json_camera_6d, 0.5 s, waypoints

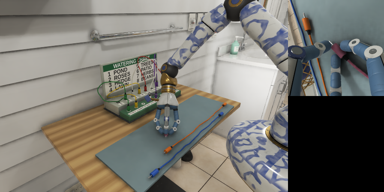R 87 135 706, -8 97 -23, 13 24 96, 19, tips 0 -18 146, 15 8 146, -15 8 146. Base. Camera 446, -1 -91 -42
{"arm": {"position": [0.087, 0.135, 0.706], "rotation": [-0.988, -0.049, 0.149, 0.133, 0.240, 0.962], "gripper": 0.019, "thumb": [0.000, -0.018, 0.146], "index": [0.015, 0.008, 0.146], "middle": [-0.015, 0.008, 0.146]}, "base": [0.000, 0.000, 0.000]}

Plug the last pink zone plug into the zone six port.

{"arm": {"position": [0.087, 0.136, 0.706], "rotation": [-0.988, -0.049, 0.149, 0.133, 0.240, 0.962], "gripper": 0.000, "thumb": [0.000, -0.010, 0.146], "index": [0.011, 0.007, 0.146], "middle": [-0.011, 0.007, 0.146]}, "base": [0.000, 0.000, 0.000]}
